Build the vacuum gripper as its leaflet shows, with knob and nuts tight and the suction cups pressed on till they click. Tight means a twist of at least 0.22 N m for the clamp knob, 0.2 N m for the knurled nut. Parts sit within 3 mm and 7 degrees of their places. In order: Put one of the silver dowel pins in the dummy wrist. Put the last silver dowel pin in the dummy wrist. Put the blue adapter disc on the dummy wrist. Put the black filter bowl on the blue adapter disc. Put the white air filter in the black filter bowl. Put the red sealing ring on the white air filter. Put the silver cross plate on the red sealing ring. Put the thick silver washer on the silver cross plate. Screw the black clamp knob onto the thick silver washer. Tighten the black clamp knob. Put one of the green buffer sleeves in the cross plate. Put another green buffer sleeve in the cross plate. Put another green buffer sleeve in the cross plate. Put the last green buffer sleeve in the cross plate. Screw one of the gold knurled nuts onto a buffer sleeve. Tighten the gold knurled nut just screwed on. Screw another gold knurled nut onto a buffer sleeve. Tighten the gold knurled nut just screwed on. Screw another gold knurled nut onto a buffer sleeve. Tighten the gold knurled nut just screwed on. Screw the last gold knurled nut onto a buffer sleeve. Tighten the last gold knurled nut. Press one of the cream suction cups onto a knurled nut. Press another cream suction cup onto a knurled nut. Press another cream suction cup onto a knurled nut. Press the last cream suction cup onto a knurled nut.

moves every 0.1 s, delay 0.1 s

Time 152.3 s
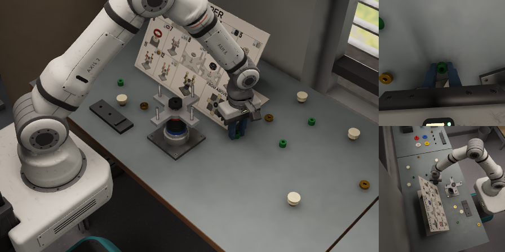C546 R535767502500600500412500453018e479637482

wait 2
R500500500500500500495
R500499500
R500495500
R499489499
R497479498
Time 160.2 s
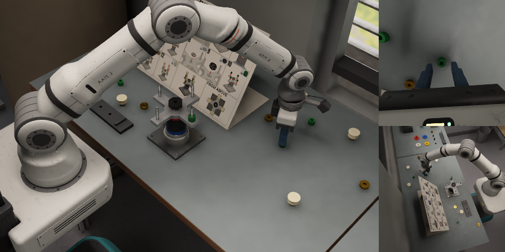C546 R567760493500600500471500404038e492649476

R501513500
R501516500
R501513500
R499507500
hold
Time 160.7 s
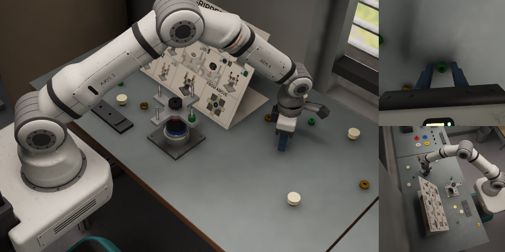C546 R567767493500600500471500404038e495652477

R500500500
R500500500500500500475
hold
hold
hold
hold
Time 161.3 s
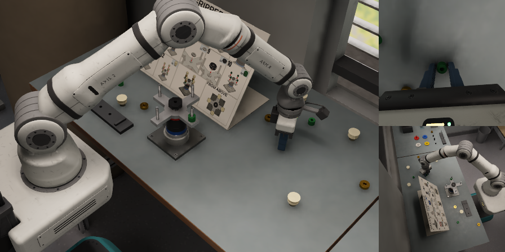C546 R567767494500600500471500404022e495652477

hold
hold
hold
R500495500500500500495
R499489500
R491480502500498500500
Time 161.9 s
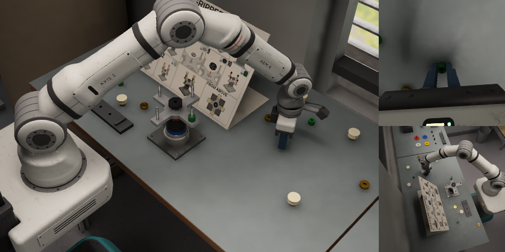C546 R567765494500600500471500404017e494651477

R481474505500497500500
R469470509500496500500
R460470511500495500500
R456470512500494500500
R455471513500494501500
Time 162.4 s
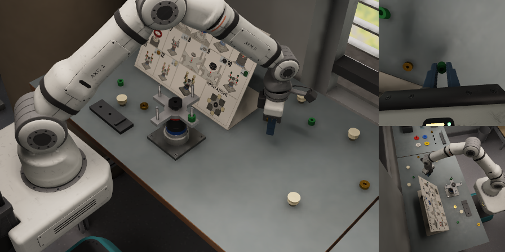C546 R553752497501600500478500402017e479635477

R454471513500495501500
R455472513500495501500
R455471512500494501500
R455471512500494501500
R454471513500494501500
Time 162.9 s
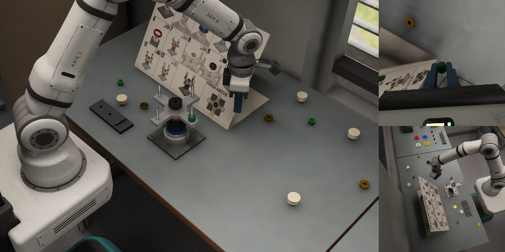C546 R532739503501600500487500401017e463624477

R455472513500494501500
R457474512500494501500
R460478511500495501500
R468488509500496500500
R478498506
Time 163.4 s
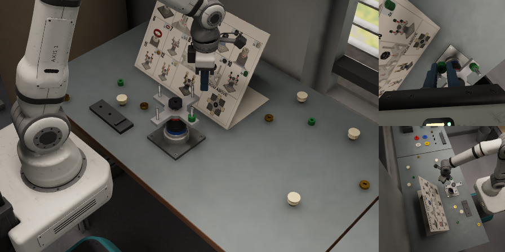C546 R507724510500600500498500400017e439613472

R490503503500499501500
hold
hold
hold
R500500500
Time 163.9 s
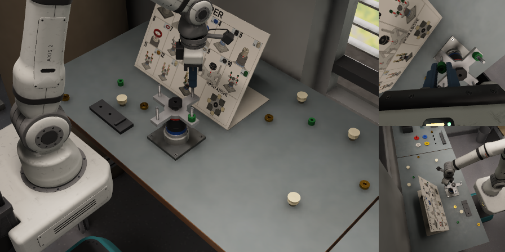C546 R503725511500600500499500400017e438613472

R500502501
R500504500
R500505500
hold
hold
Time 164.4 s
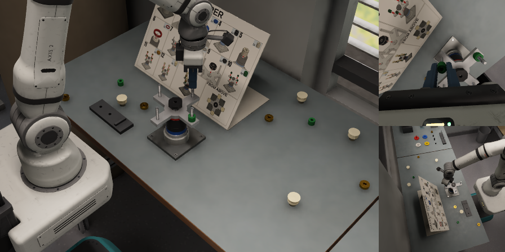C546 R503726511500600500499500400017e439613472

hold
hold
R500512500
R500523500
R500527500
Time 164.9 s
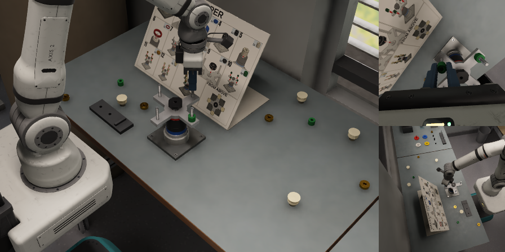C546 R503731511500600499499499400017e442614474

R500521500
R500512500501500499500
hold
R500501500
hold
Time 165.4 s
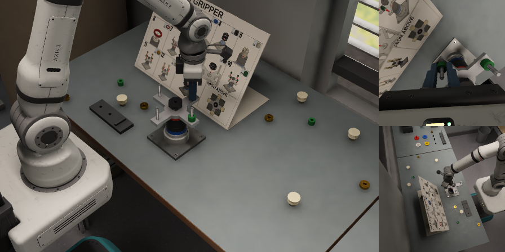C546 R503737511500600500499500400019e445615476

R500501500500500500514
hold
hold
hold
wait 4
R500489500
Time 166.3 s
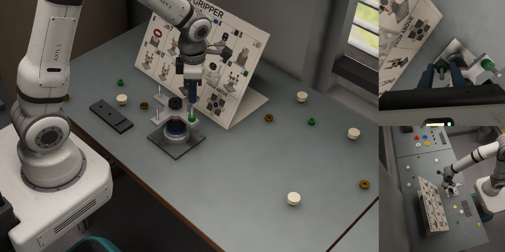C546 R503737511500600500499500400032e445615476

R500478500
R500472500
R498472501500500500506
R492472508500499500500
R483475515
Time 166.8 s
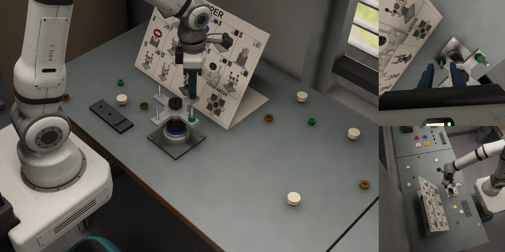C546 R503725512500600500499500400033e437613472

R472490523500499500500
R466508528500498500500
R464521530
R464525530500498501500
R464527529
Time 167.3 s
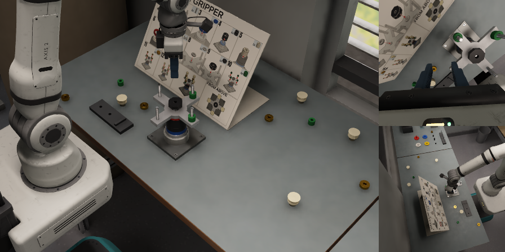C546 R487726525501600500502500400038e432612475

R465527529500498500500
R465526530
R465526530501498500500
R465527529
R465527529500498501500
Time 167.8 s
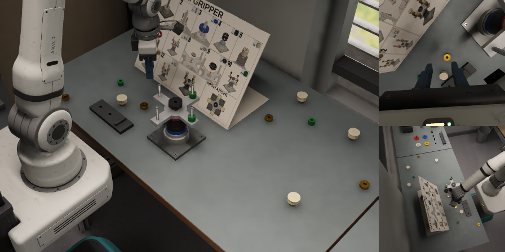C546 R470738538501600500505500400038e433614484

R465526530
R465526530501498500500
R467526527
R471526523501499500500
R480524517500499501500
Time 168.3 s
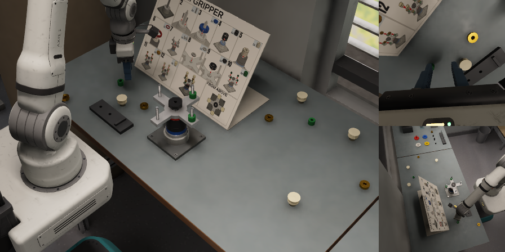C546 R450753555501600500508500400038e430622504

R489520510
R496511504
R499504501501500500500
hold
hold
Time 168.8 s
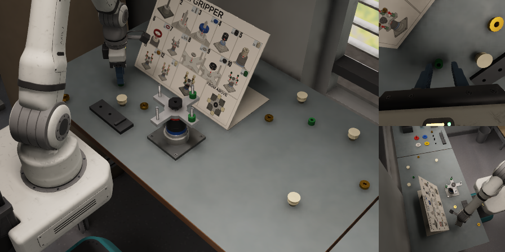C546 R446760558500600500509500400038e430625509

R498506504
R496513506
R497517505
R499515502
R500509500
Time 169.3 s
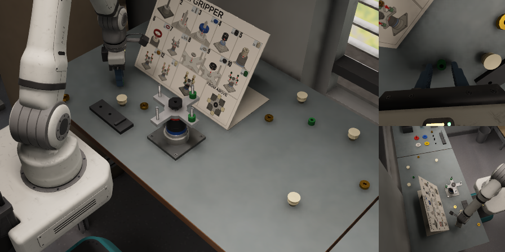C546 R445765560500600500509500400038e431627513

R500503500
hold
R500500499500500500475
R500500500
hold
hold
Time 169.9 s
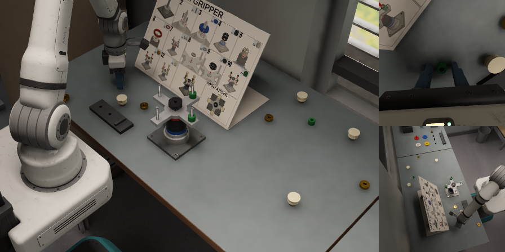C546 R445767560500600500509500400037e431629515

hold
hold
hold
hold
R500495500500500500494
R501489499
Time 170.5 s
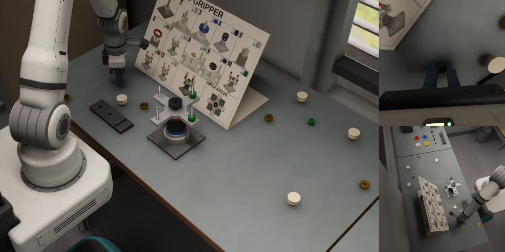C546 R445767560500600500509500400018e431629515

R505480493
R510473486
R517469476
R522468469500499500500
R524468466
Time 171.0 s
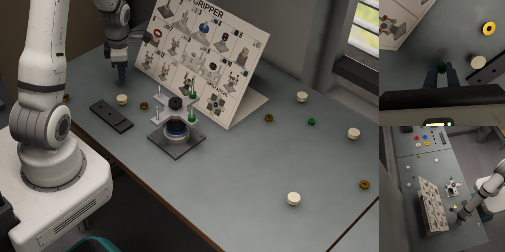C546 R450755553500600501509501400017e431620500

R525468465499499500500
R525468465
R525469465499499500500
R525469465
R525469465
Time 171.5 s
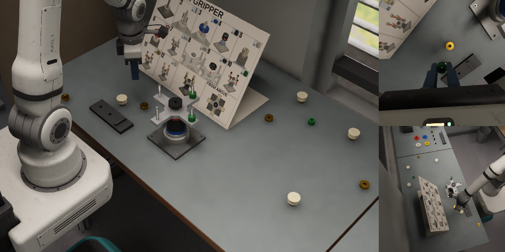C546 R463738535500600501511501401017e429612478

R525468465499499500500
R526469465
R526473466500499499500
R524480468
R517495476
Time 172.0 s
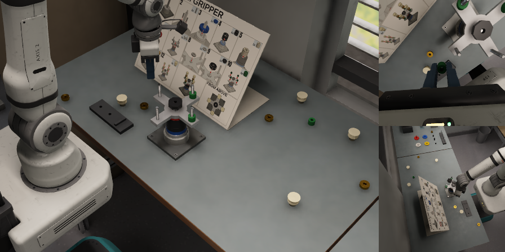C546 R475724519500600501512501401017e423610466

R511508486
R505510495499499500500
hold
hold
hold
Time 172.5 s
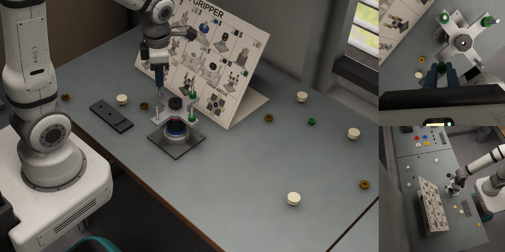C546 R480725512500600500513500401017e424610465

R500501500
R500502500
R500504500
R500505500
R500504500
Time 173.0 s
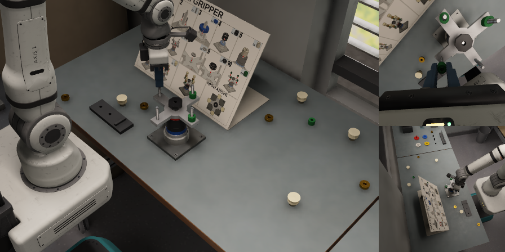C546 R480726512500600500513500401017e424610465

hold
hold
hold
R500511500
R500523500
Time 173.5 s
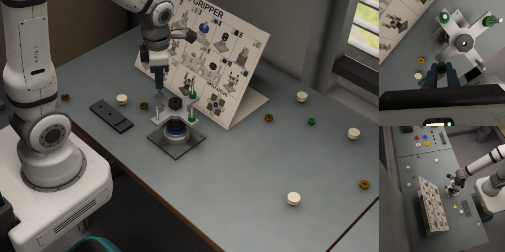C546 R480728512500600500513500401017e425610466

R500526500
R500521500
R500512499
hold
hold
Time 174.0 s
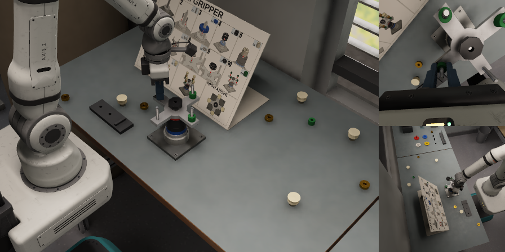C546 R480737512500600500513500401019e431611471

R500501500500500500514
hold
hold
hold
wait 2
R500488500
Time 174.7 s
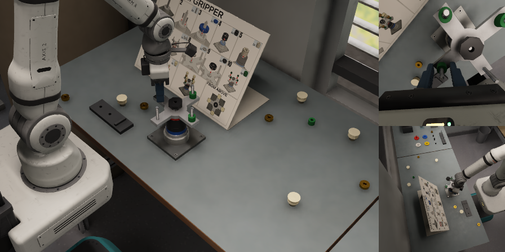C546 R480737512500600500513500401032e431611471

R500477500
R500472500
R503474500500500500505
R518479499
R534485496500500501500
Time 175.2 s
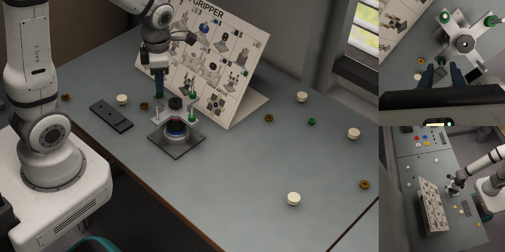C546 R481727512500600500513500401032e425610466

R547491494499500502500
R552495494
R553498494500499501500
R554500494
R555501495500499500500
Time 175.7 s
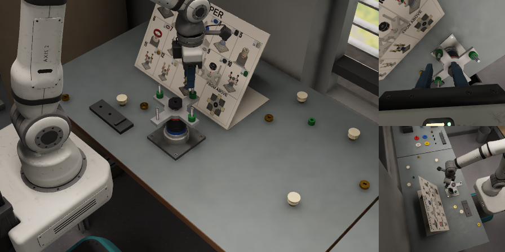C546 R503722509498600500514500401037e437613471

R554502497499498500500
R554504499500497500500
R554506500500497500500
R554508501500497499500
R553509502500497499500
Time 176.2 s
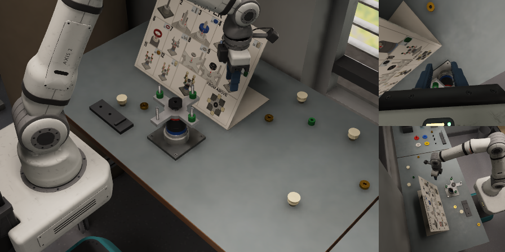C546 R535724508497600500518500402037e463624477

R553511504500496499500
R553513505500495499500
R552515507500495498500
R550517508501495498500
R548523509501495498500
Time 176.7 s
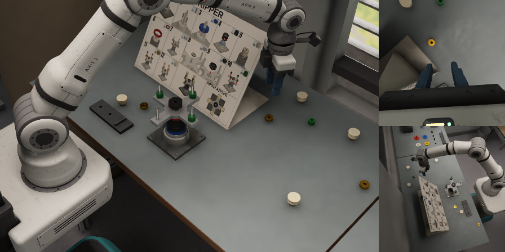C546 R562730510498600499525500403037e484641482

R545529509501496498500
R539536508500497498500
R534541507500498499500
R528543506
R524541505
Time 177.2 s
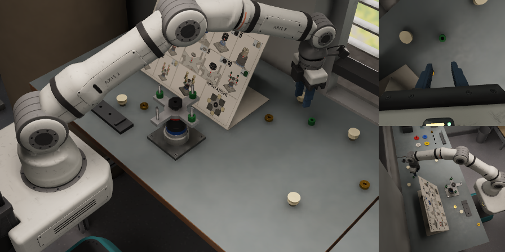C546 R583747514499600499531500405037e500666487

R518533503
R513523502
R507512501
hold
hold
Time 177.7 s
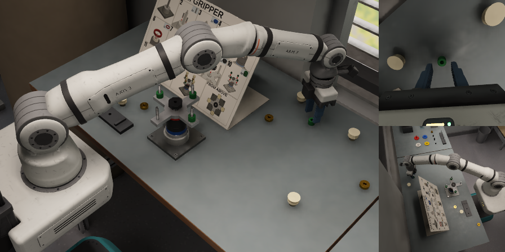C546 R590760516499600500531500405037e505679488

hold
R501506500
R501513500
R501516500
R500514500
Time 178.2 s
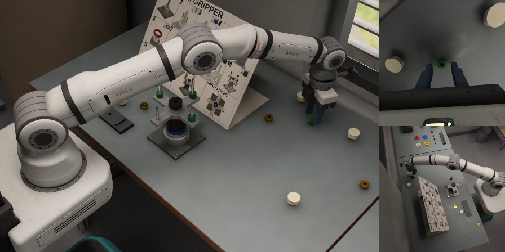C546 R591764516499600500531500405037e506681488

R500507500500499499500
hold
hold
R500500500500500500476
hold
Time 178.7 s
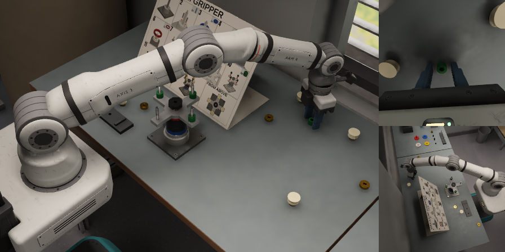C546 R591766516500600500532500405037e506682488

hold
hold
hold
hold
hold
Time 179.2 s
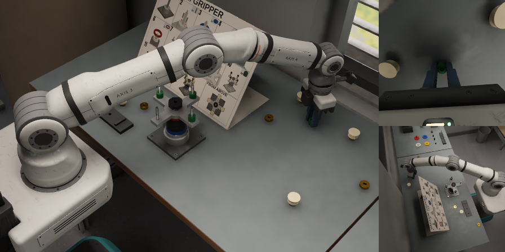C546 R591767516500600500532500405018e506682488

hold
R500495500500500500494
R499488500
R497475499
R492464498
R481457496
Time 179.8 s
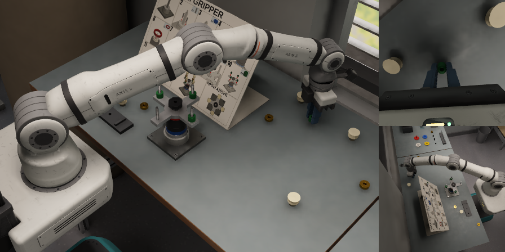C546 R590760515500600500532500405017e504675487

R470456493
R459461490
R452469489500499501500
R447477488
R445481488500499501500
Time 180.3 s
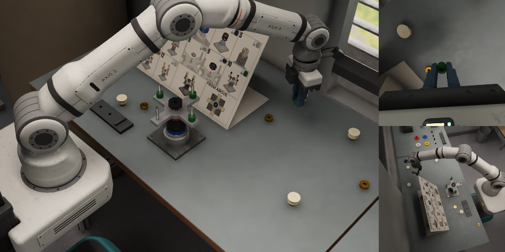C546 R574742511501600500532500405017e491650484

R444482487500499501500
R445482487
R445483487500499501500
R445483487
R445483487500499500500
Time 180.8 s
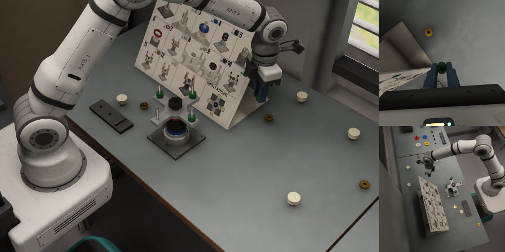C546 R545733505500600500534500406017e470628477

R445483487
R445483488499498501500
R445483488
R445483488500499501500
R445482487
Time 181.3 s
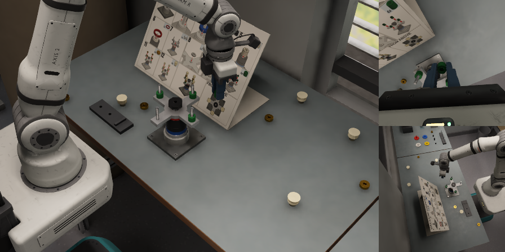C546 R514723497501600500536500407017e439613467

R445483487500499501500
R446486488
R449497488500499501500
R454508489500499501500
R469517493
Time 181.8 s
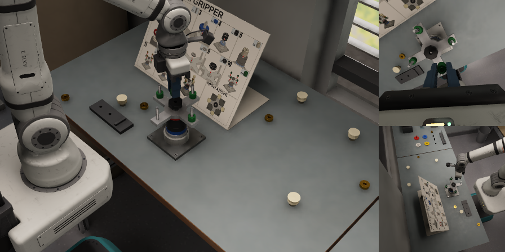C546 R486718490500600500538500407017e414609457

R485520497
R496514499
hold
hold
hold
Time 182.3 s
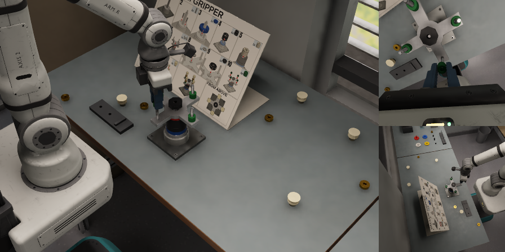C546 R480725489500600500538500407017e414609457

R501501500
R501503499
R500505498
R500506499
R500504500
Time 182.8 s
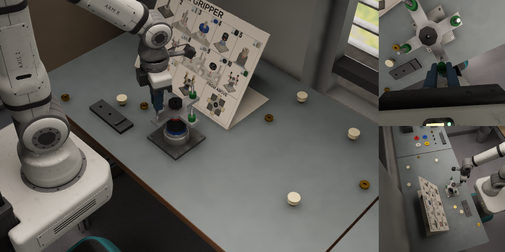C546 R480726489500600500538500407017e415609458

hold
hold
hold
R500512500
R500523500
